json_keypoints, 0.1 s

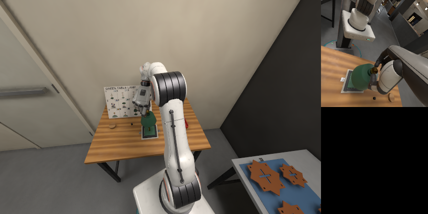R 528 -60 240, 0 2 -100, -74 67 1, 16, tips 23 40 154, 25 91 156, 9 62 95, -14 58 83, -31 57 75. Camera 14 115 797, 64 -36 -68, -49 -87 0
{"arm": {"points": [527.6, -61.6, 360.3, 541.4, -71.8, 240.2, 514.7, -47.7, 240.5], "thumb": [23.3, 39.5, 153.9], "index": [24.5, 91.4, 155.7], "middle": [9.1, 62.4, 94.6], "ring": [-14.0, 58.2, 83.3], "little": [-30.9, 57.2, 75.3]}}

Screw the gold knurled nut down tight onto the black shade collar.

{"arm": {"points": [527.1, -61.5, 359.9, 541.6, -71.6, 239.8, 513.5, -47.6, 240.1], "thumb": [24.2, 39.8, 154.4], "index": [24.6, 93.4, 156.3], "middle": [9.1, 61.4, 103.5], "ring": [-13.6, 57.3, 90.3], "little": [-31.2, 56.7, 80.0]}}
